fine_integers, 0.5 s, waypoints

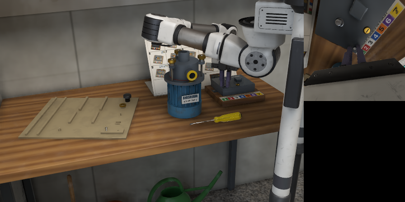R 450 -342 80, 0 0 -100, -100 4 0, 15. Base. Camera 11 1050 663, 46 -79 -41, -88 -48 -5
45036,-34184,7957,21709,-22707,103,1493,0,0,0

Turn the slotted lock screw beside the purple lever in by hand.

45036,-34165,7962,25883,-17805,109,1493,-52,17,-5
